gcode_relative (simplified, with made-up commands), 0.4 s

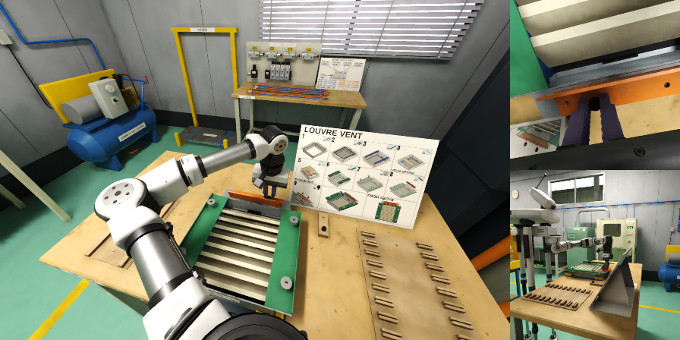R 693 -50 77, 0 0 -100, 26 97 0, 14. Base. Head 0 39. Camera 256 0 550, 78 0 -63, 0 -100 0

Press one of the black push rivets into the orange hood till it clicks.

G91 G1 X-0.1 Y0.0 Z-4.3 A0.0 B0.0 C0.0 S0.3
